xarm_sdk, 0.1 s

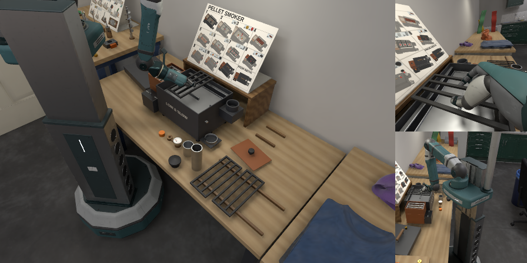R 134 -466 954, 57 -48 -67, -65 -76 -1, 18, tips 14 24 124, 14 70 125, 7 44 63. Base. Camera -894 -601 1658, 71 7 -70, 10 -99 1
arm.set_servo_cartesian([134.1, -466.0, 953.9, -178.8, -48.2, -41.5])
arm.set_gripper_position(155)
arm.move_thumb(14.2, 24.3, 124.3)
arm.move_index(14.4, 69.7, 125.1)
arm.move_middle(6.7, 44.0, 62.9)
base.move(0.0, 0.0, 0.0)

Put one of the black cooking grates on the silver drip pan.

arm.set_servo_cartesian([133.7, -465.1, 949.3, -178.6, -48.6, -42.0])
arm.set_gripper_position(24)
arm.move_thumb(18.5, 53.2, 114.3)
arm.move_index(19.0, 41.7, 115.3)
arm.move_middle(6.7, 44.0, 62.8)
